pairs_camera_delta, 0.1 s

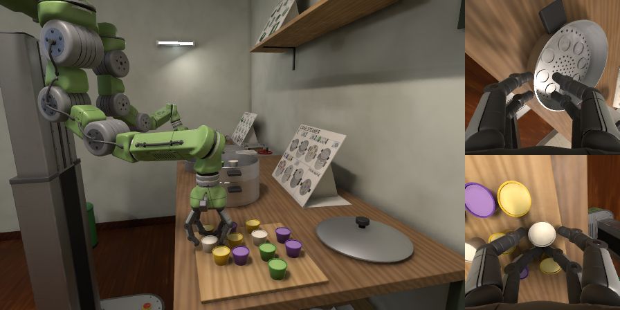R -60 219 703, 2 98 21, -100 1 3, 50, tips 18 -33 147, 18 33 147, -18 8 147, -18 -8 147. L -262 -31 1570, 40 91 4, 84 -35 -41, 29, tips 18 23 146, 18 -23 146, -18 -23 146, -18 23 147. Base. Camera 1242, -2 -98 -21

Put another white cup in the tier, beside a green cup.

R: position x=+0 y=+0 z=+0 rotation rx=+0.0 ry=+0.0 rz=-0.1 grip=-11 thumb thumb_x=+0 thumb_y=+9 thumb_z=+0 index index_x=+0 index_y=-8 index_z=+0 middle middle_x=+0 middle_y=+0 middle_z=+0 ring ring_x=+0 ring_y=+0 ring_z=+0 | L: position x=+0 y=+0 z=+0 grip=-1 thumb thumb_x=+0 thumb_y=+0 thumb_z=+0 index index_x=+0 index_y=+1 index_z=+0 middle middle_x=+0 middle_y=+0 middle_z=+0 ring ring_x=+0 ring_y=+0 ring_z=-1 | base forward=+0 left=+0 turn_left=+0.0
